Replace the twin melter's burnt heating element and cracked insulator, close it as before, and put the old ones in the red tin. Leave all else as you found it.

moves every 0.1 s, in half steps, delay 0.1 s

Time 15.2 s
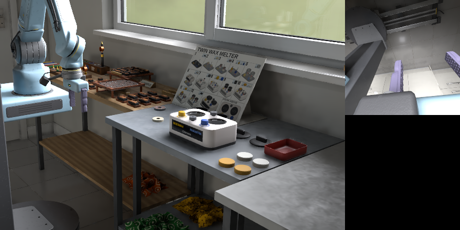C517 R415602607500600500563500423072e386483641

hold
B500498500
B500492500
B500484500
B500477500
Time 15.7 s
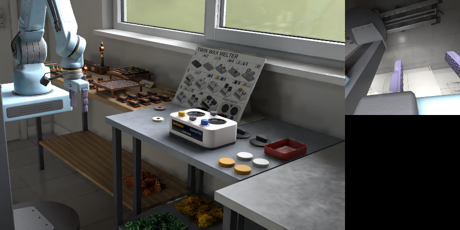C517 R417602605500600500563500422072e387483640

B500469500
B500462500
B500456500
B500451500
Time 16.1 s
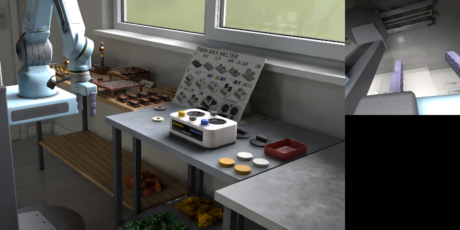C517 R427602592500600500563500422072e398483626

B500445500
B500440500
B500436500
B500434499
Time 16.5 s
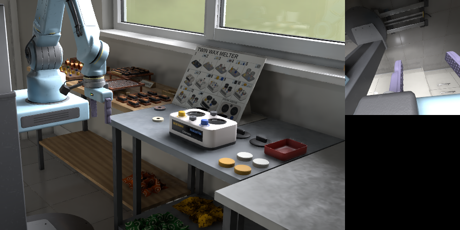C517 R441602575500600500563500422072e410483612

B500433499
B500431500
B500431500
B501432500
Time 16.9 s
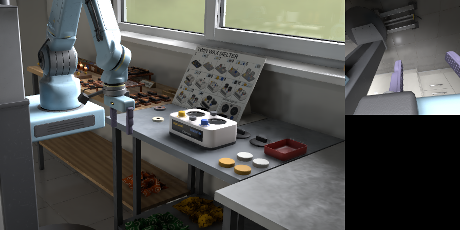C517 R462602549500600500563500422072e433483583

B501433500
B500435500
B500439500
B500442500
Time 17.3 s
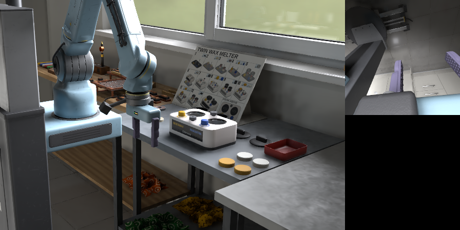C517 R478602529500600500563500422072e447483566

B500447500
B500453500
B500459500
B500466500
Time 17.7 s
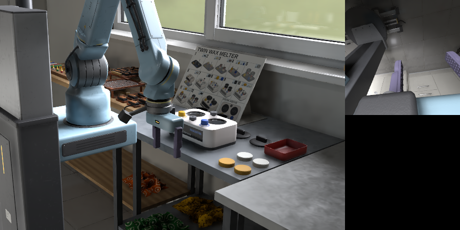C517 R494602511500600500563500422072e464483545

B500473500
B500481500
B500488500
hold
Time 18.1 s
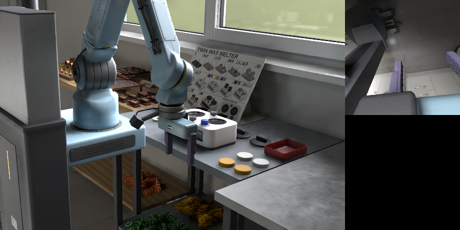C517 R499602504499600500563501422072e469483539

hold
hold
hold
hold
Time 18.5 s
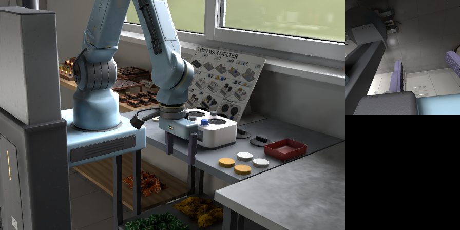C517 R499602504500600500563500422072e470483538

R507500524500520500462
R514500549500542500500
R524500577500562500500
R528502593500578500500
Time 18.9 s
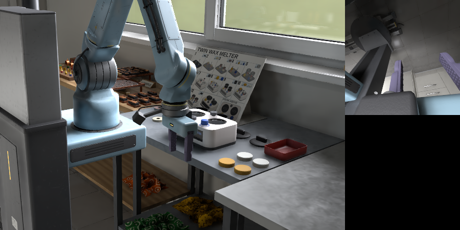C517 R502602513500600500539500408049e474481545

R531502603500586500500
R531502605500588500500
R531500599502584500500
R531500599502582500500
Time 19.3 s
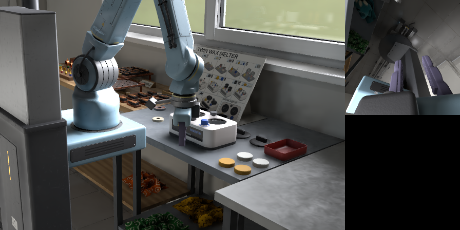C517 R509602535500600500476500403034e482478561

R529502597500582500500
R529502597500580500500
R528500595502578500500
R526500591502578500500
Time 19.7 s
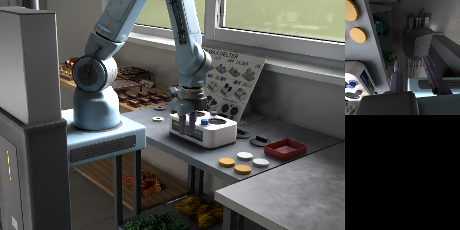C517 R514602553500600500430500428034e487477574

R528502593502578500500
R528502595502578500500
R528502595502580500500
R528502595500580502500
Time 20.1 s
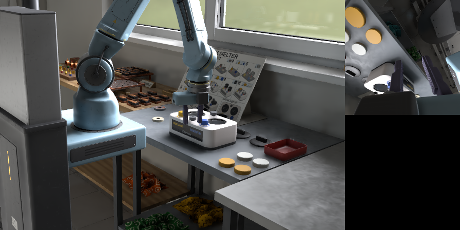C517 R521602573500600500402500480034e490478592

R528500593500578502500
R529500599502580500500
R529502603502584500500
R531502605502586500500
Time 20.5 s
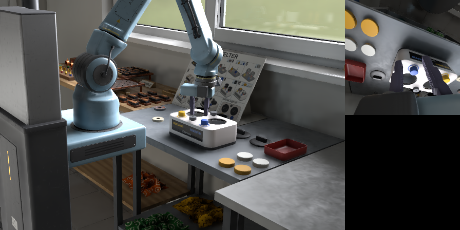C517 R527603593500600500408500539034e489482613

R531502605500588500500
R529500603500588500500
R529502603502586500500
R529502599502584500500
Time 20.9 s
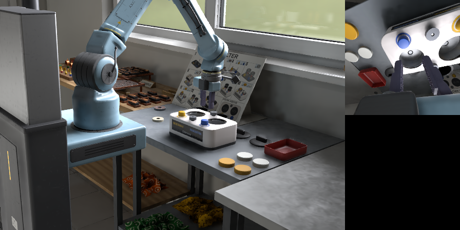C517 R534603616500600500450500587034e484490637

R529504597500582500500
R522512577500564500500
R515516555500546500500
R509512526500524500500
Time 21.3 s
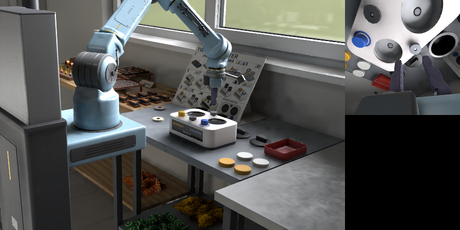C517 R540605635500600500506500600034e478505658

hold
hold
hold
R496516500
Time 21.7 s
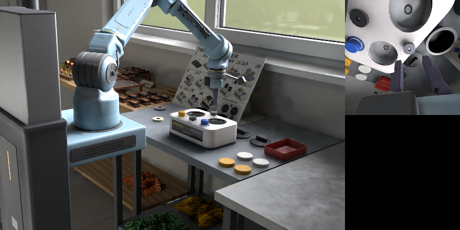C517 R540605636500600500509500600034e478506659

R494532500
R496540500500498500500
R498538498
R500534498
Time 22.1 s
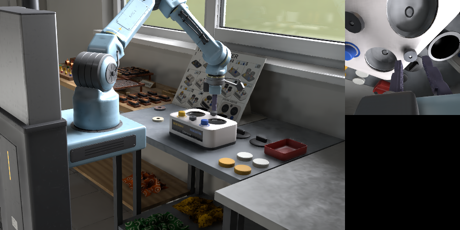C517 R539612636500600500508500600034e480509660

R500528500
R500516504
R500506504502500500484
hold
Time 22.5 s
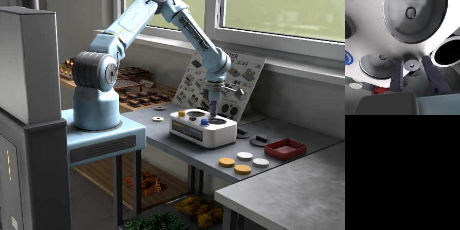C517 R539617637500600500508500600034e482512662

R500500502
hold
hold
hold
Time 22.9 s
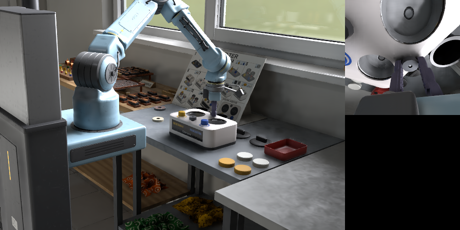C517 R539617637500600500508500600026e482512662

R500500498498492500500
R504500498498452500490
R510500500500406498500
R510500502500384498500
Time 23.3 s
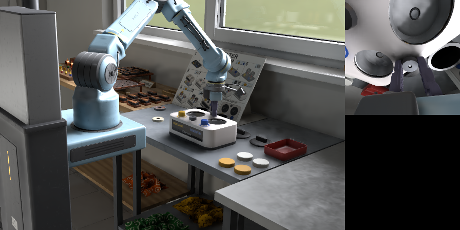C517 R540617637500600500484500599026e483511660

R510500506500380500500
R508498508500380500500
R506498508500380500500
R502498508500382500500
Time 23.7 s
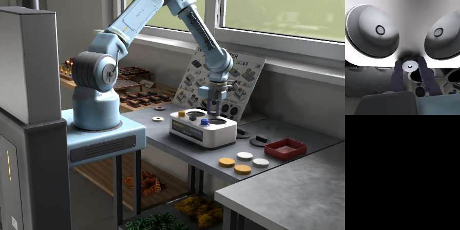C517 R542617639500600500414500550026e489505650

R500498510500380500500
R496498508500382500500
R494498508500380498500
R490498506500382498500
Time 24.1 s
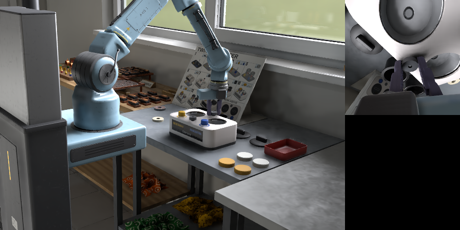C517 R543617641500600500406500465026e494500641

R488498505500382498500
R488498503500380498500
R486498499500380498500
R486498497500382498500
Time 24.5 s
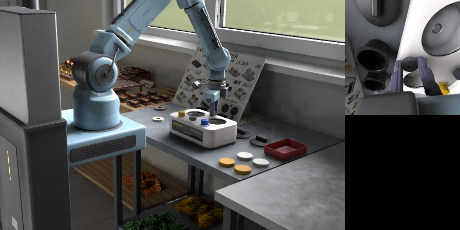C517 R541617643500600500469500405025e498497633

R486498493500384498500
R486498491500382500500
R487498487498380500500
R489498484498382500500
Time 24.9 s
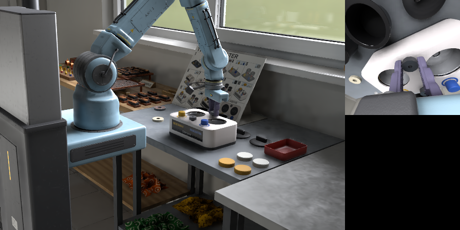C517 R538617643500600500562500422026e503495622

R491498482500382498500
R495498482500384498500
R497498482498384498500
R501498482498384498500
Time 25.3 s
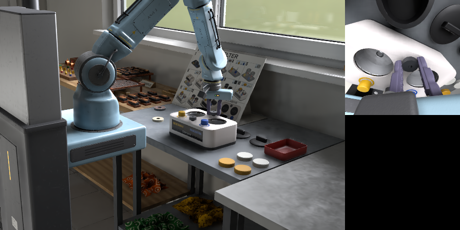C517 R536617641500600501599500487026e506495615

R503498482498382498500
R507498484500382498500
R509498486500382498500
R509498488500386498500
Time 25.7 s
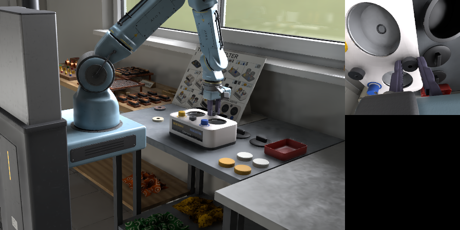C517 R537617638500600500572500569026e511496606

R512498489500388498500
R512498491500386500500
R512498493500386500500e533530436
R510498498500388500500e546550412
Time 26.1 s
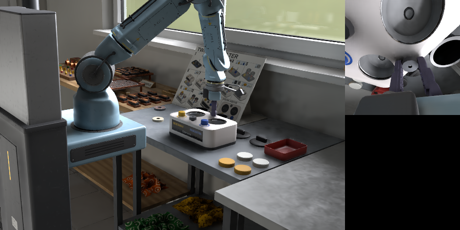C517 R540617637500600500497500600026e515499597

R508498500500390500500e552568403
R506498498500420500500e537556428
R502498496500464502500
R500498494500490502500
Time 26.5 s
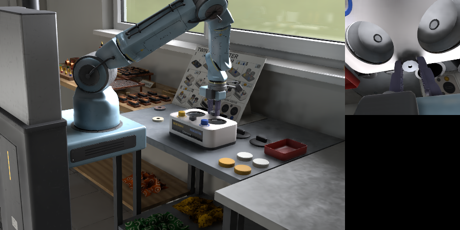C517 R542617638501600500436500577026e524511581

hold
R500500498500500500500
hold
hold
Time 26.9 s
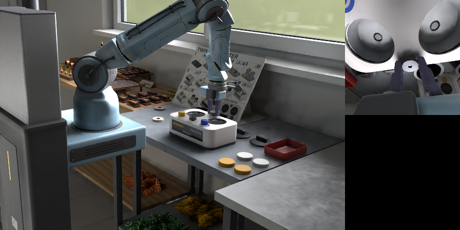C517 R542617638500600500435500576025e525512580

R500500498
hold
R500500500
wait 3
R500500498500500500510
R500498496500500500508
R500498496
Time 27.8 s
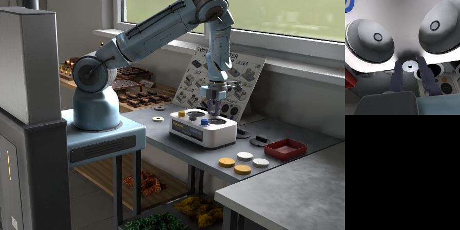C517 R542617638500600500435500576028e525512580

R500498498
R498500498500514502500e494490508
R494500496500554502500e476460543
R490500492500590500500e455438576
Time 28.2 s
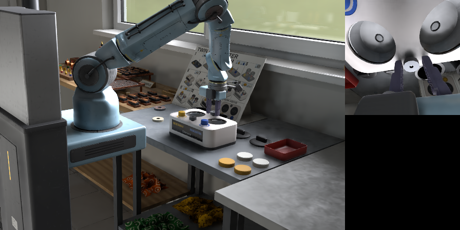C517 R541617637500600500438500578034e524511580

R488498495500606498500e448438589
R488498497500610500500e457456570
R486498501500612500500
R486500503500612500500
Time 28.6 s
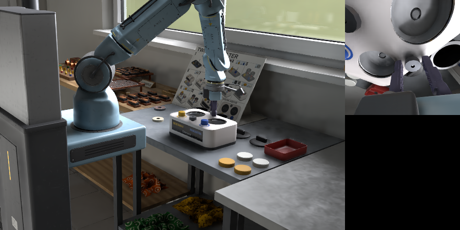C517 R539617636500600500507500600034e515499596

R486500509500616500500
R487500513500618502500
R491500514500618502500
R493500514500618500500
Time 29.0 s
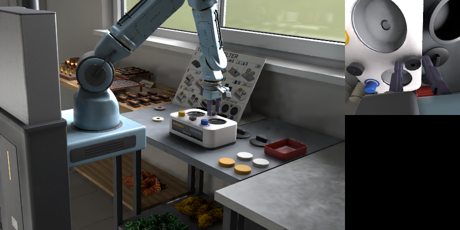C517 R536617638500600500580500559034e510495605

R497500516498620500500
R501500518500620500500
R505500516500618500500
R509500514500620502500
